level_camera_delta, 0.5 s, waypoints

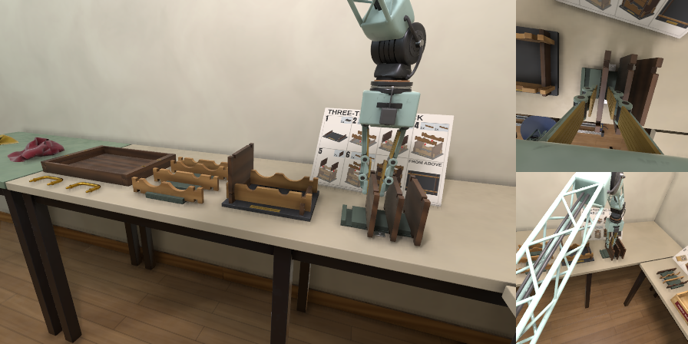R 312 269 670, 0 100 0, 94 0 -33, 27. Base. Camera 377, 0 33 94, 100 -1 0

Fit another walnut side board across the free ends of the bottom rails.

R500500500500500500473 B500500500
